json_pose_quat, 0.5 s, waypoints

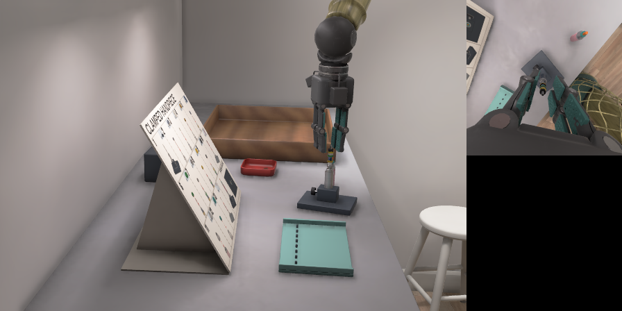R 589 -327 149, 0 -1 -100, -100 0 0, 28. Camera 1080 919 497, -21 -94 -28, -98 21 2
{"arm": {"position": [0.589, -0.327, 0.149], "rotation": [0.005, 0.708, -0.707, 0.004], "gripper": 0.028}}

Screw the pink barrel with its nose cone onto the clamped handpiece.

{"arm": {"position": [0.582, -0.339, 0.176], "rotation": [0.004, 0.748, -0.664, 0.004]}}
